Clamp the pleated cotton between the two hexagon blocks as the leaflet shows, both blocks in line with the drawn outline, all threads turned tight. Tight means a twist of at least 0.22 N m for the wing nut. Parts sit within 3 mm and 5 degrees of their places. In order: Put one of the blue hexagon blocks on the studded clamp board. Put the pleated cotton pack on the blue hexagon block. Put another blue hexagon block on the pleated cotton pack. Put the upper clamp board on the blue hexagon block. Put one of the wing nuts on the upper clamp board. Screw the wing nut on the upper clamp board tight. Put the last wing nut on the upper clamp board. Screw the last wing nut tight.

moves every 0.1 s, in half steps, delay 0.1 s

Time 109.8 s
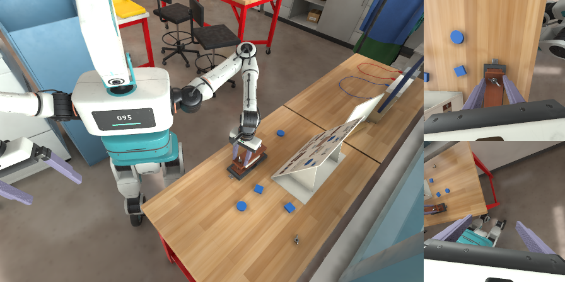C548 R406641326525597507409526467128e332596367 L547715409500600500409500542050e546619478

L500500500500396500500
L500500500500396500500
L500500500500396500500e498496498
L500500500500396500500
L500500500500396500500
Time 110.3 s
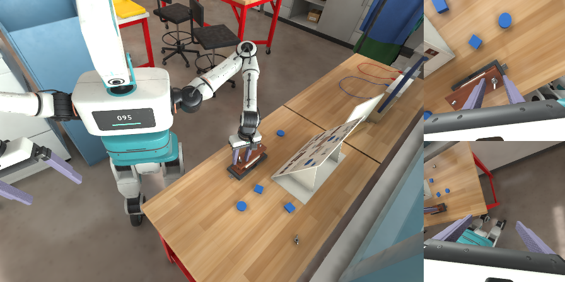C548 R406641326525597507409526467128e332596367 L547715409500600500415500448050e546618478

L500500500500396500500e500496500
L500500500500396500500
L500500500500396500500
L500500500500396500500e500496498
L500500500500396500500
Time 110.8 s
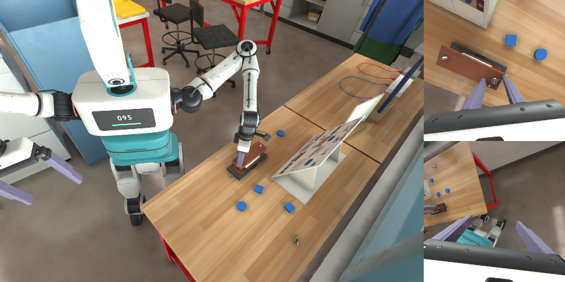C548 R406641326525597507409526467128e332596367 L547715409500600500496500400050e546617478

L500500500500396500500
L500500500500396500500e498496498
L500500500500396500500
L500498500500400498500
L500498500500416498500e500496498
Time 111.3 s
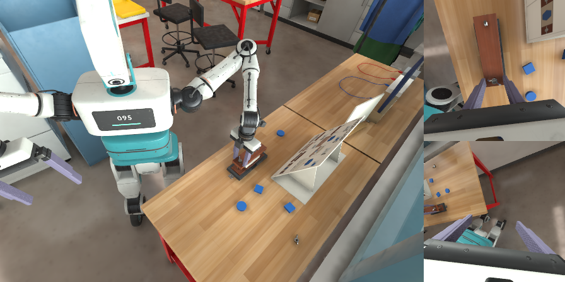C548 R406641326525597507409526467128e332596367 L547715409500600500580500441050e545615477

L500500500500438500460
L500502500500464500460
L500502500500486500460
hold
hold
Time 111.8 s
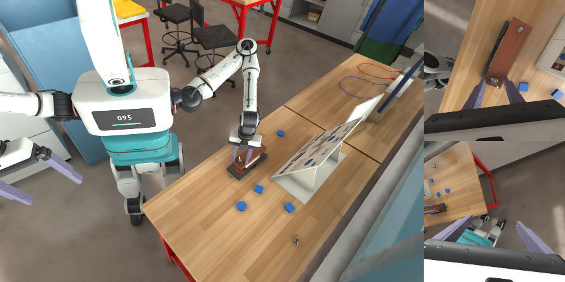C548 R406641326525597507409526467128e332596367 L547715409500600500597500477050e545615476

hold
hold
L500500500500502500463
hold
L500500500500500500500
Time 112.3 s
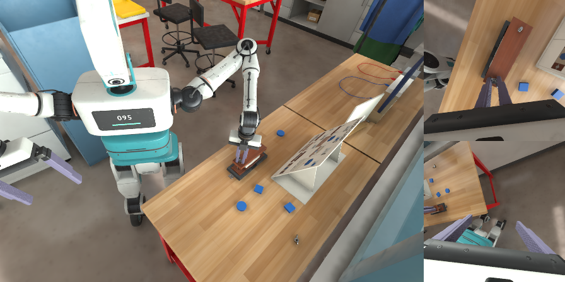C548 R406641326525597507409526467128e332596367 L547715409500600500597500476016e545615476

hold
hold
L500500500500524500500
L500500500500552500500
L500500500500576500500
L500500500500594500500e501510506
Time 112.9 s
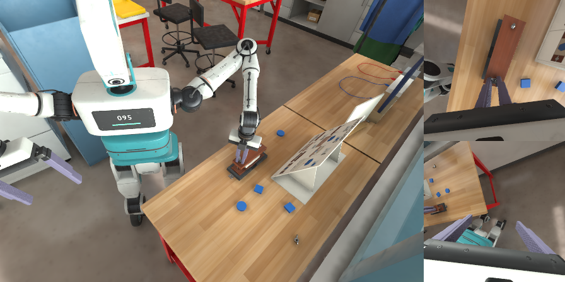C548 R406641326525597507409526467128e332596367 L547715409500600500588500452016e545615477

L500500500500602500500
L500500500500604500500
L500500500500604500500e501508504
L500500500500604500500
L500500500500604500500
